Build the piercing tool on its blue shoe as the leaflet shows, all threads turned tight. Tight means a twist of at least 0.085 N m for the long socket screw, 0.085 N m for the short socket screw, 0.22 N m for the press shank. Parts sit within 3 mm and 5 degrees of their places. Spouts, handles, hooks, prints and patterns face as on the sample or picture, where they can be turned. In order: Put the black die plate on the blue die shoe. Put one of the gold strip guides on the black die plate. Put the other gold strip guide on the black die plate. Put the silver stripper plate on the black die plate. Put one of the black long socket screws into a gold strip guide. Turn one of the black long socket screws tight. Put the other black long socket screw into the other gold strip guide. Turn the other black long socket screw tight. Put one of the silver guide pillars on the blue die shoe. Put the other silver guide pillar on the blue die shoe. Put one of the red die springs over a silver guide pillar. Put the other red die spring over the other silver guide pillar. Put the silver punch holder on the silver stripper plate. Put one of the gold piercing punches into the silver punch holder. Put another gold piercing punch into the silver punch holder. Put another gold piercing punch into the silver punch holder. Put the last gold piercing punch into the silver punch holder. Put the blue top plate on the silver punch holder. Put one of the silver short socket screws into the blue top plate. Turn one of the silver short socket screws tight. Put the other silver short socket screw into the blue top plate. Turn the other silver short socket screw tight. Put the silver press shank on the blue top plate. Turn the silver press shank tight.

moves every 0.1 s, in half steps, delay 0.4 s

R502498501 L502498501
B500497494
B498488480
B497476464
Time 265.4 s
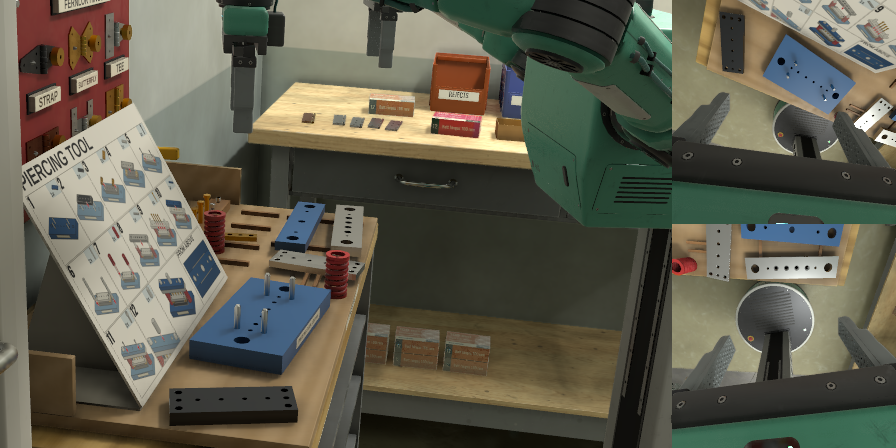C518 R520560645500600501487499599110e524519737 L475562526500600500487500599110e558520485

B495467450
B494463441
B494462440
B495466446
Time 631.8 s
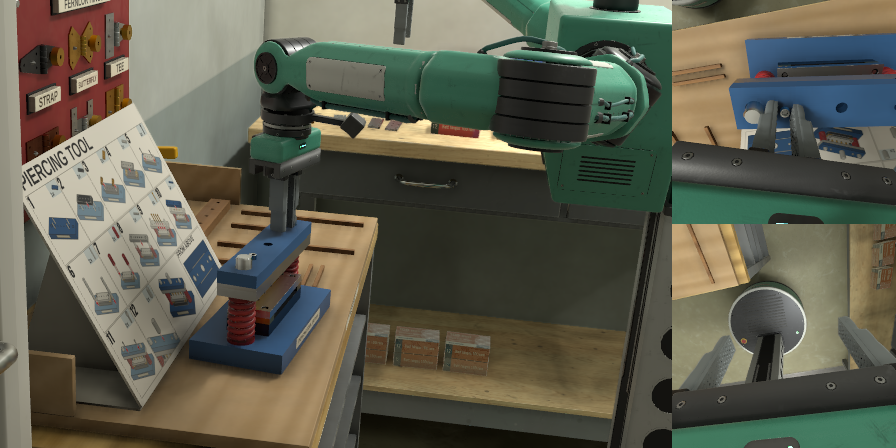C518 R534560714500600500515500599110e574525796 L487606562501600500473500404014e557544500

L502498501500398500500e495494504
L502498501500400500500
L503498502500400500500
L504498501498400499500e495492504
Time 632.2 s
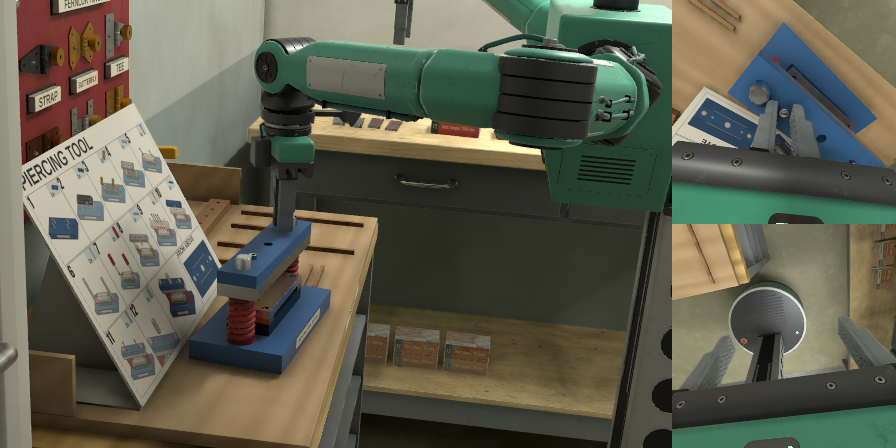C518 R534560714500600500515500599110e574525796 L488606562500600500547500412014e557544500

L503498499498404499500
L502496501500418500500
L502498501500440500500
L502498501500468500500
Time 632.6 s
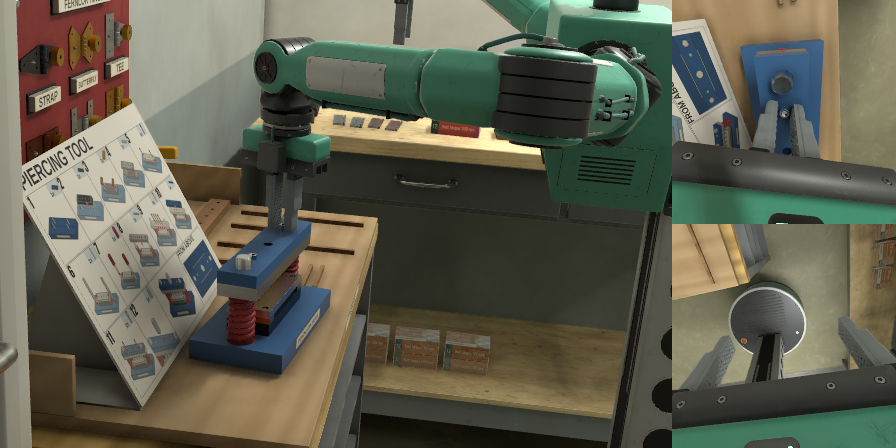C518 R534560714500600500515500599110e574525796 L488606562501600500595499470014e557543500

hold
hold
L503500499500510500486
L503500499500522500500
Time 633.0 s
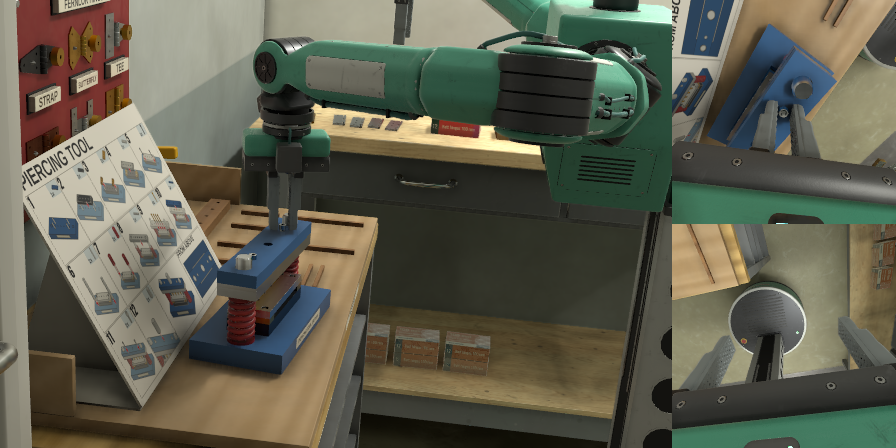C518 R534560714500600500515500599110e574525796 L487606562501600500597499524014e556543501

L503498499500540500500
L503500499500558500500e500494500
L503500499502578501500
L503500499502594501500
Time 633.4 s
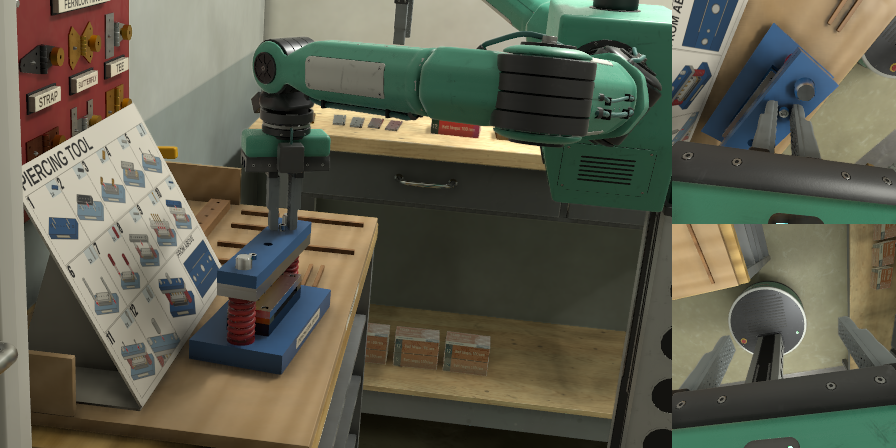C518 R534560714500600500515500599110e574525796 L488606562501600500598499520009e556544500

L503500499500600500500
L503500499499602502500e495496504
L502500501502602501500
L502500501500602500500
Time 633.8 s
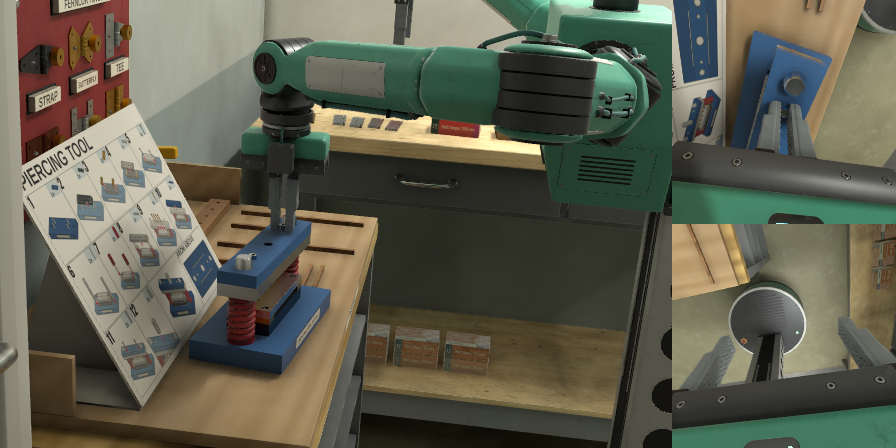C518 R534560715500600500515500599110e574525796 L488606562501600501596499470008e557544500

L503500499500602500500
L502500501502602501500e500496500
L502500501502602501500
L502500501502602501500
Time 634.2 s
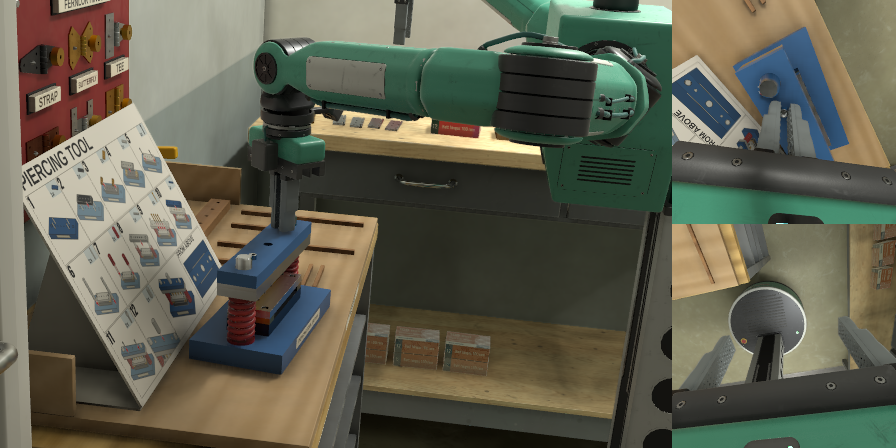C518 R534560715500600500515500599110e574525796 L488606562501600500547500412008e556544500

L502500501502602501500
L502500501500602500500
L502500501500602500500e496496502
L502500501502602501500
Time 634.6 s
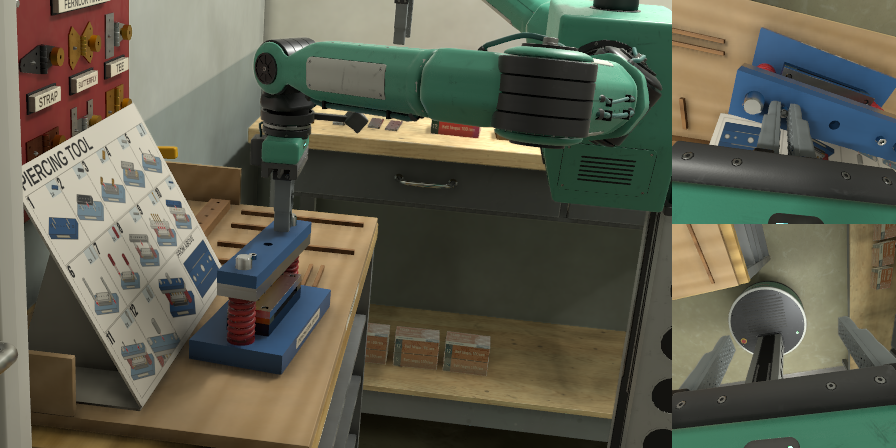C518 R534560714500600500515500599110e574525796 L488606562501600500471500404008e557544500

L502500501502602501500
L503500502500600500500
L503500502500602500500e495494504
L503500502501602498500
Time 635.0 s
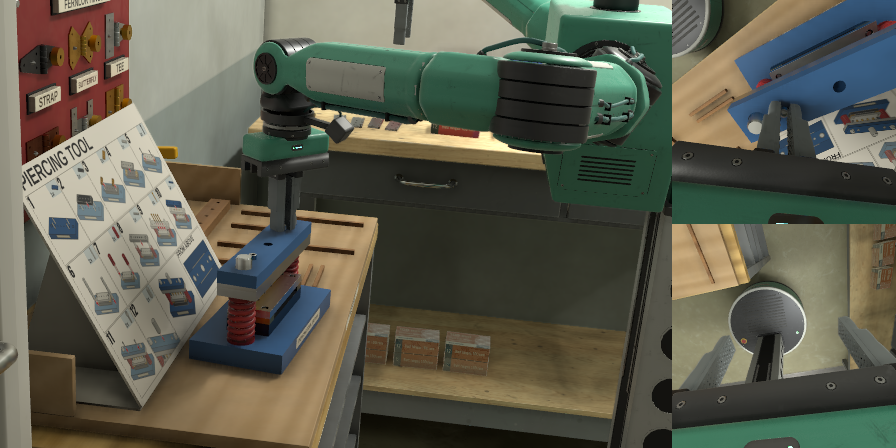C518 R534560714500600500515500599110e574525796 L488606562501600500412501453008e557545500

L503500502501602498500
L503500502501602498500
L503500502503602499500
L503500502502602501500e500498500
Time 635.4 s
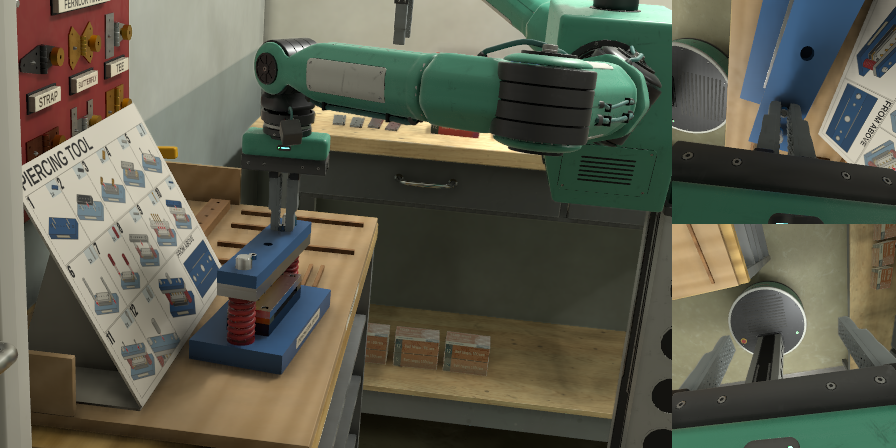C518 R534560714500600500515500599110e574525796 L488606562500600500404500528008e557545500

L503500502500602500500
L503500502500598500500
L503500502500582500500
L503500502500560500510
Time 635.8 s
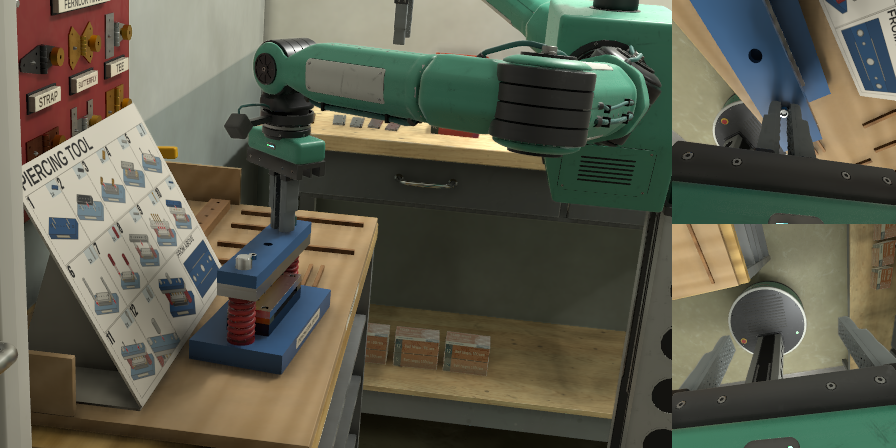C518 R534560714500600500515500599110e574525796 L487606562501600501452500588008e557546500

L504498501500528500506
L504498501500498500500
L503498502500482500500e495492504
L503498502500472500500
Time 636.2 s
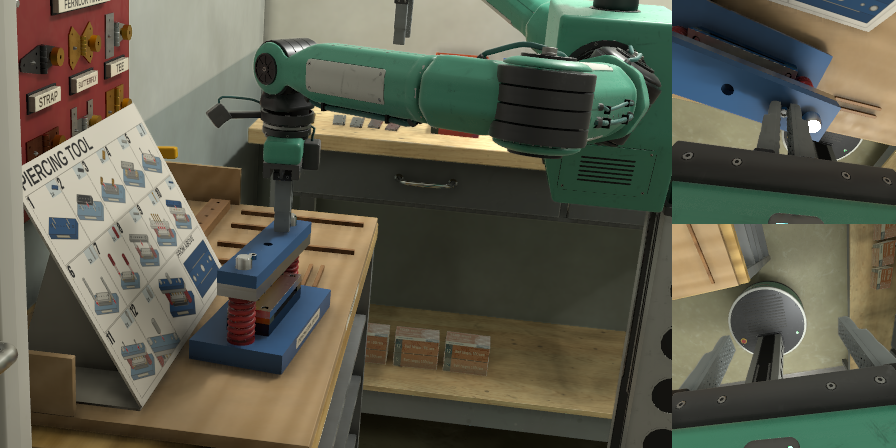C518 R534560714500600500515500599110e574525796 L487606562501600500517500599008e556546500

L502498501500456500500
L501500498500440500500
L501498498500422500500
L502496501500406500500e495494504
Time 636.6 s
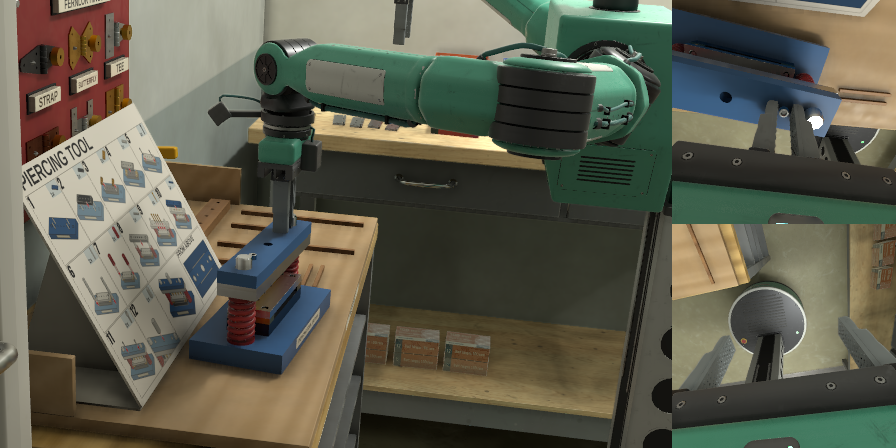C518 R534560714500600500515500599110e574525796 L488606562501600500515500599014e556546500

L503496502500400500500
L503498502500400500500
L502498501500400500500e495496504
L502498501500400500500
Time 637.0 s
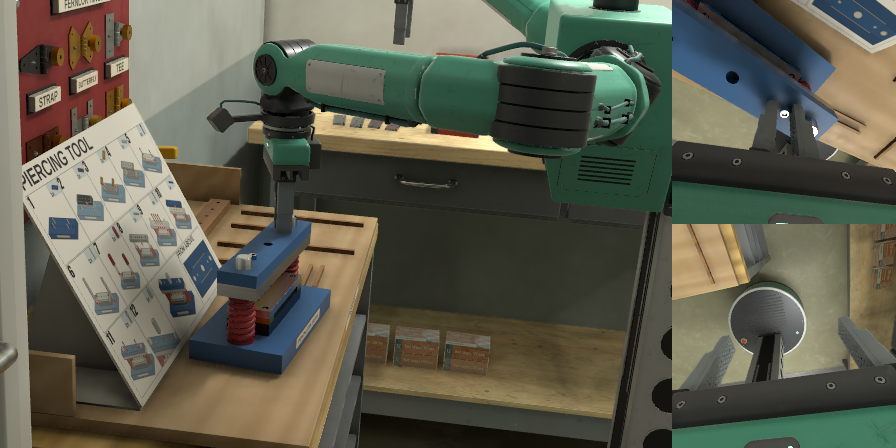C518 R534560714500600500515500599110e574525796 L488606562501600500464500593014e557546500

L502498501499400502500
L503498499498400499500e496496502
L503496499498398499500
L502496501499400502500
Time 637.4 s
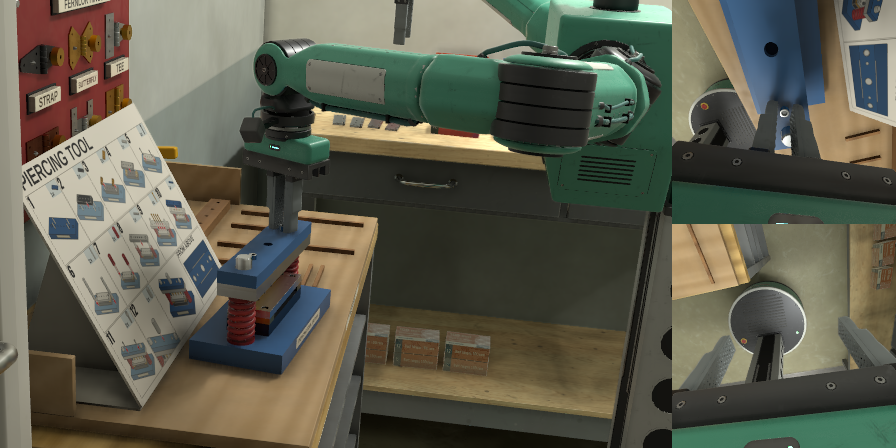C518 R534560714500600500515500599110e574525796 L488606562501600501409501542014e557545500

L503500502500400500500e499492502
L502498501500400500500
L502496501500400500500
L503498502500400500500
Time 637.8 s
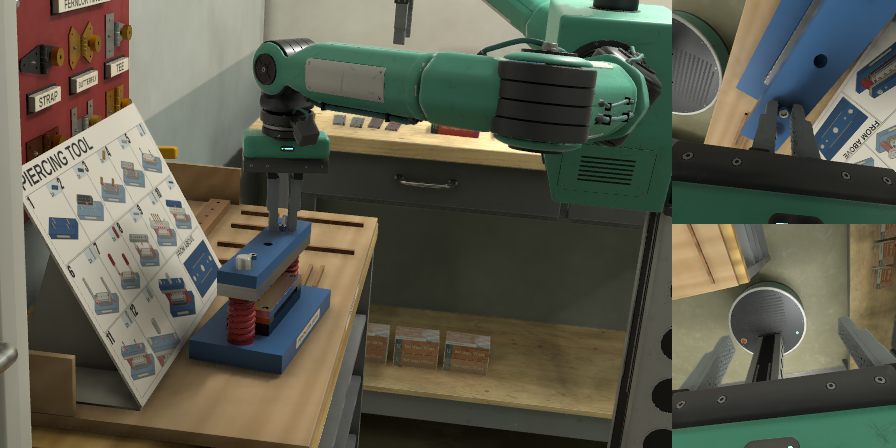C518 R534560714500600500515500599110e574525796 L488606562501600500406501467014e557545500

L503498499498398499500
L503498499498400499500e495492504
L502498501497400501500
L502496501499400502500
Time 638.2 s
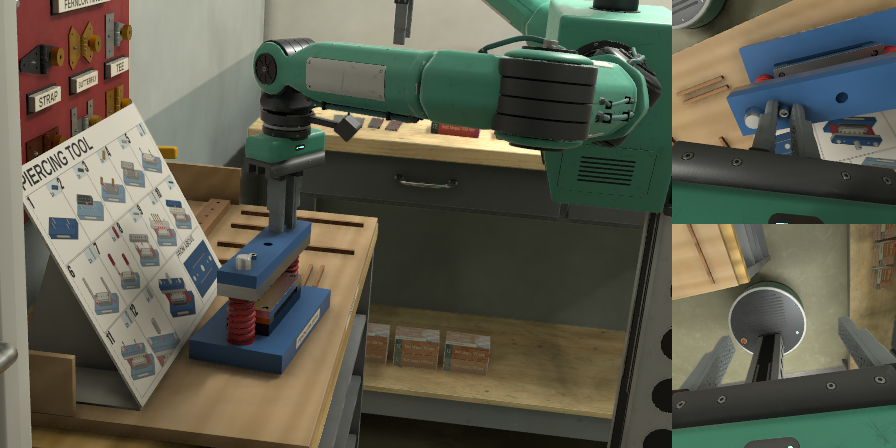C518 R534560714500600500515500599110e574525796 L488606562501600501455501411014e557545500

L503498502500400500500e496496502
L504498501500400500500
L502498501500398500500
L502500501498398499500e496494502
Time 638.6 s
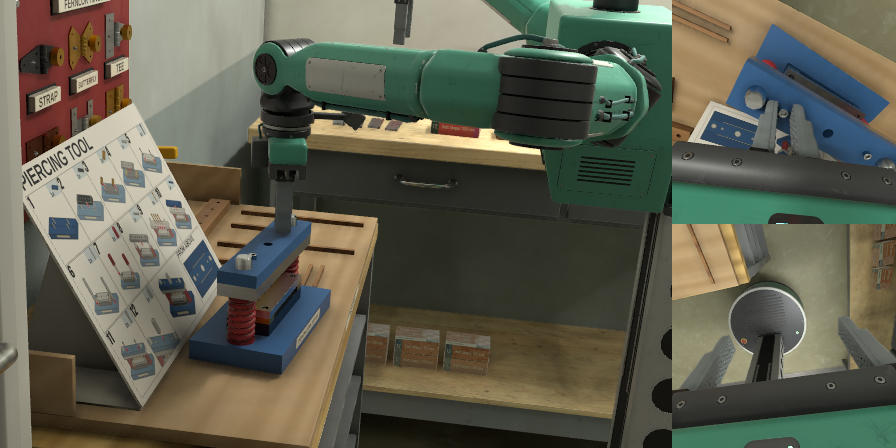C518 R534560714500600500515500599110e574525796 L487606562501600500530500405014e557544500

L502498501498400499500
L502496501500404500500
L503498499500420500500
L503498499500440500500e499492502
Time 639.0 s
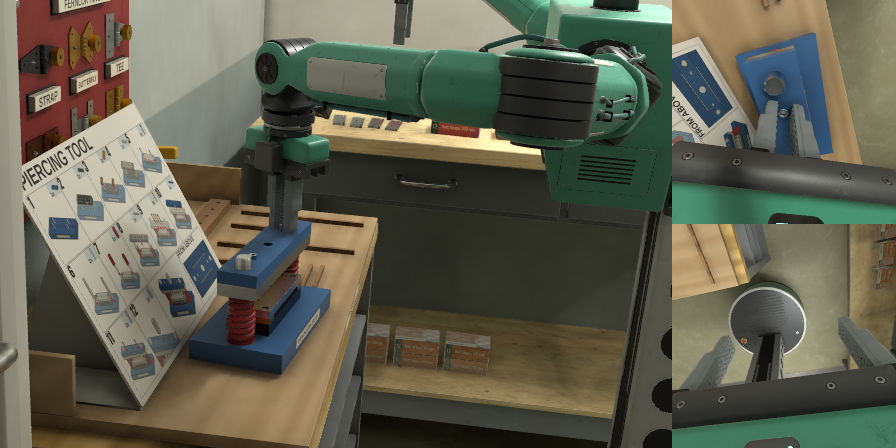C518 R534560714500600500515500599110e574525796 L488606562501600501588500453014e557544500

L502498501500466500500
hold
hold
hold
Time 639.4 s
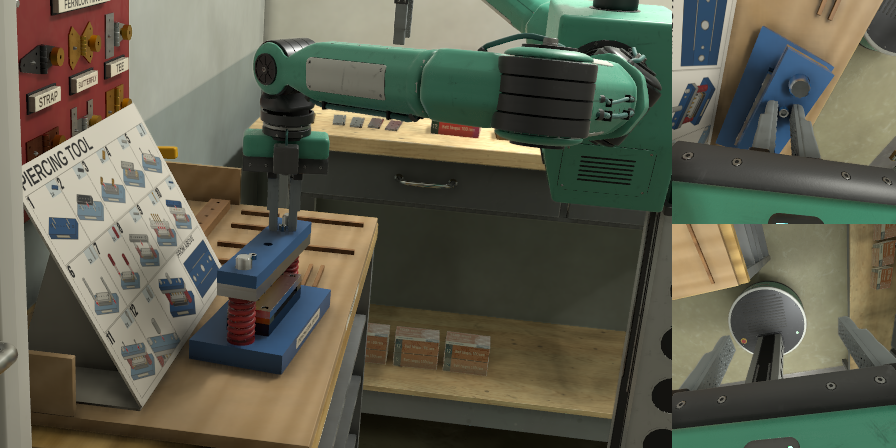C518 R534560714500600500515500599110e574525796 L488606562501600501599499517014e557543500

L503498499500510500486
L503498499500522500500
L503498502499540502500
L503498502499558502500
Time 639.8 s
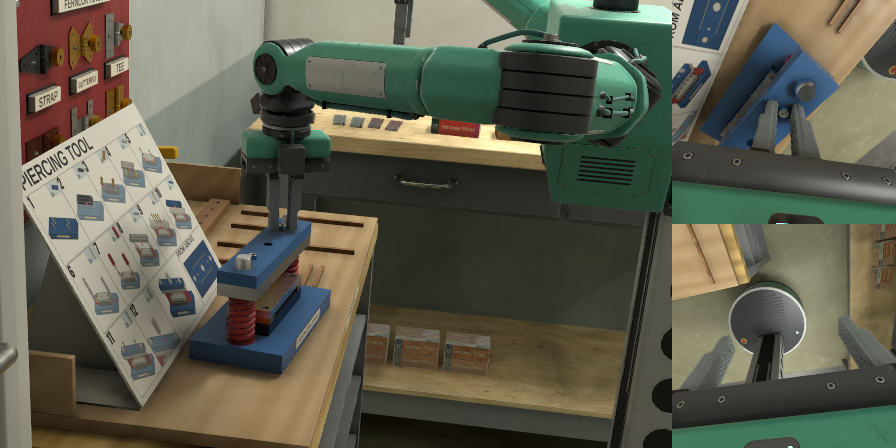C518 R534560714500600500515500599110e574525796 L488606562501600501596499526014e557543500

L503498502500580500500
L503498502500596500500e496498502
L503498502502600501500
L503498502503600499500
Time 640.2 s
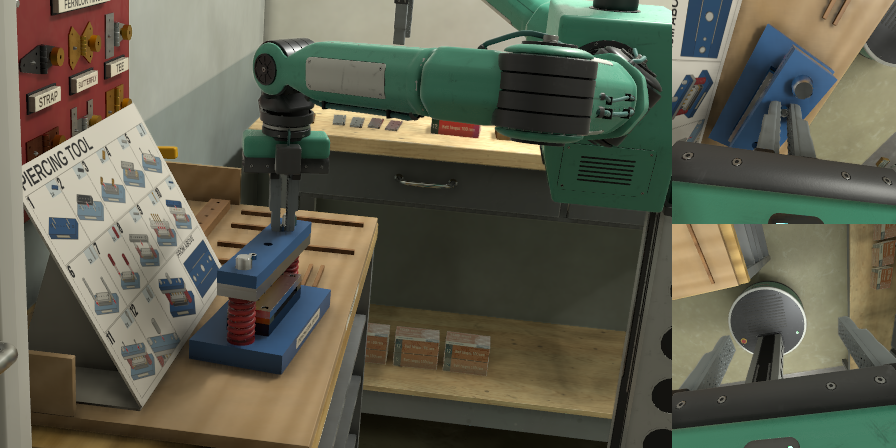C518 R534560714500600500515500599110e574525796 L488606562501600500600499503008e557544500

L503498502500602500500e496498502
L503498502500602500500
L503498502502604501500
L504498501502602501500e500500500
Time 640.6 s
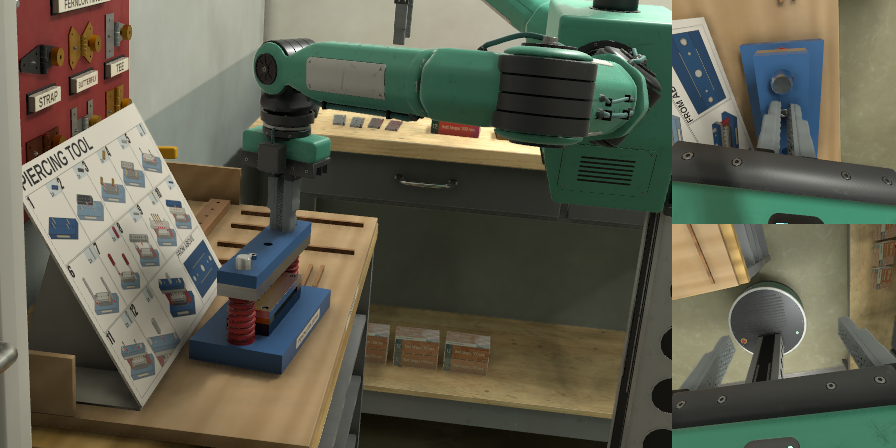C518 R534560714500600500515500599110e574525796 L487606562501600500577500437008e557544500

L504498501500602500500
L504498501501602498500
L504498501501602498500
L504498501500602500500e496498502
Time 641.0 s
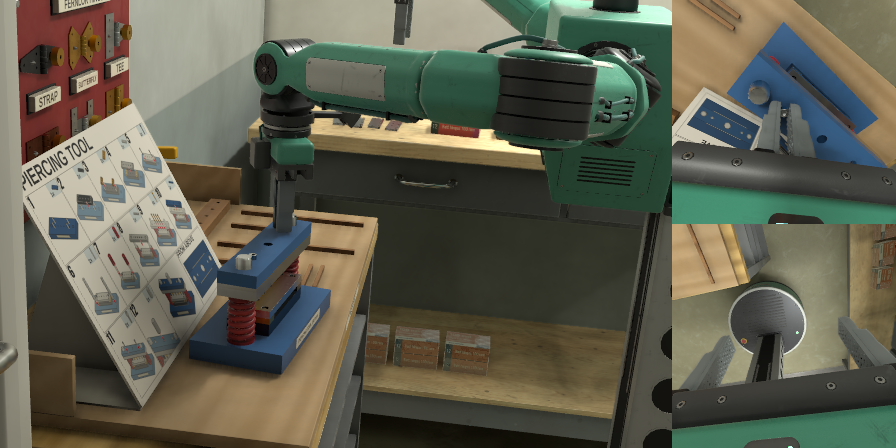C518 R534560714500600500515500599110e574525796 L487606562500600500510500400008e557544500

L504498501502602501500
L504498501503602499500
L504498501501602498500e496496502
L503498499500602500500
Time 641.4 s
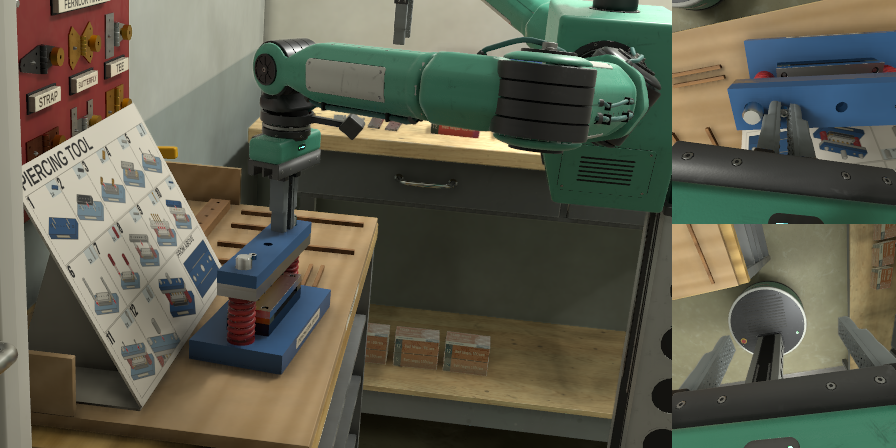C518 R534560714500600500515500599110e574525796 L487606562501600500437501422008e557545500

L503498499500602500500
L503498499500602500500
L503498499500602500500e496496502
L503498499502602501500
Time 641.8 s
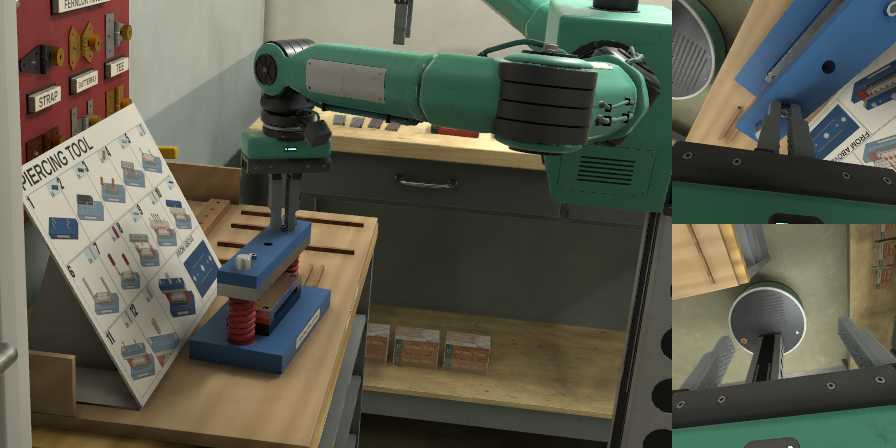C518 R534560714500600500515500599110e574525796 L488606562501600501401501489008e557545500

L503498499502602501500
L503498499500602500500
L503498499500602500500e496494502
L502498501500600500500
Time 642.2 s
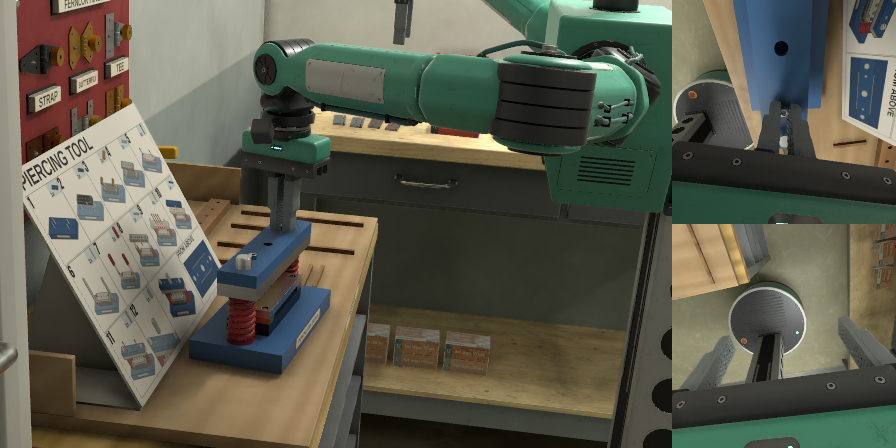C518 R534560715500600500515500599110e574525796 L488606562501600500422501562008e557546500

L502498501500582500500
L502498501500558500510
L502498501500528500506
L502498501500500500500
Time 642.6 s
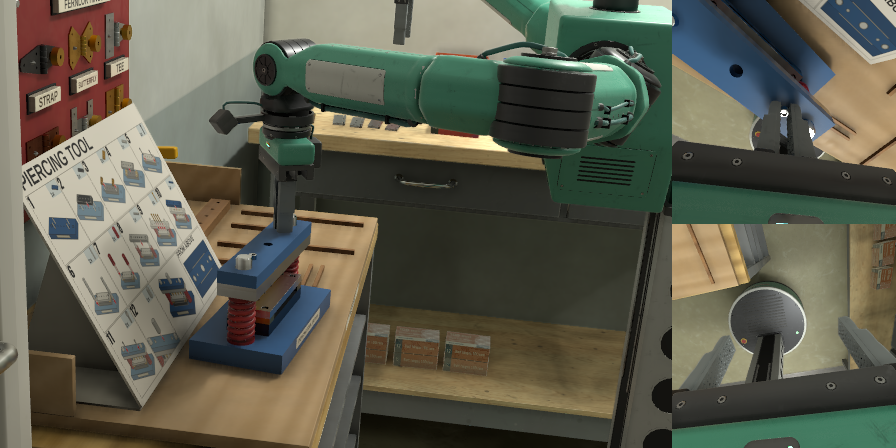C518 R534560714500600500515500599110e574525796 L488606562501600500488500599008e556546500

L502496501500482500500
L503496499500472500500
L504498501500456500500
L503498502500440500500
